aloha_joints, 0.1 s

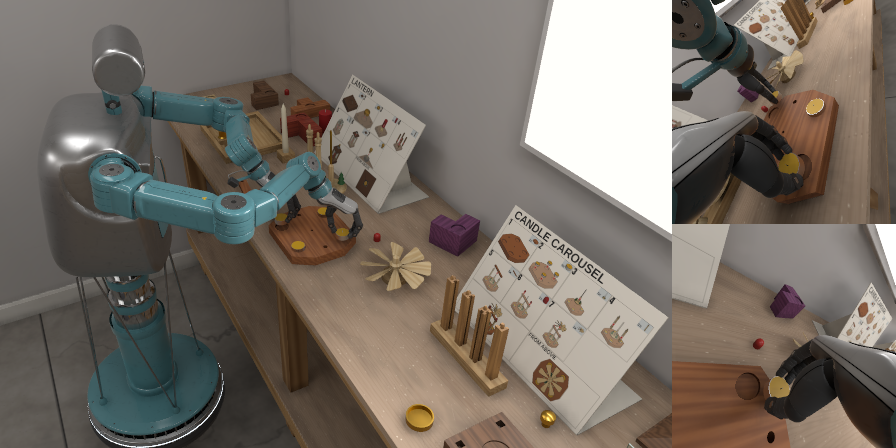R joints 92 35 -89 86 -130 80 -100, 626 -219 68, -1 1 -100, 91 -42 -1, 31, tips 15 22 124, 21 68 125, 4 69 125. L joints 85 2 -84 96 43 -82 68, 470 -111 64, 0 1 -100, -91 42 0, 31, tips 15 -22 124, 21 -67 125, 4 -69 125. Torso joints 300. Base. Camera 298 -1543 1084, 18 79 -59, 97 -22 0
[1.478, 0.037, -1.469, 1.667, 0.758, -1.437, 1.183, 0.32, 0.015, -0.022, 0.124, 0.021, -0.067, 0.125, 0.004, -0.069, 0.125, 1.610, 0.609, -1.545, 1.505, -2.269, 1.402, -1.743, 0.32, 0.015, 0.022, 0.124, 0.021, 0.068, 0.125, 0.004, 0.069, 0.125, 0.300, 0.000, 0.000, 0.000]

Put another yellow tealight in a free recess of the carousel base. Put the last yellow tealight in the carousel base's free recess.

[1.483, 0.025, -1.475, 1.656, 0.757, -1.428, 1.190, 0.17, 0.016, -0.036, 0.121, 0.020, -0.059, 0.124, 0.005, -0.064, 0.124, 1.604, 0.515, -1.551, 1.443, -2.282, 1.413, -1.712, 0.17, 0.016, 0.035, 0.122, 0.020, 0.059, 0.123, 0.004, 0.064, 0.124, 0.300, 0.000, 0.000, 0.000]
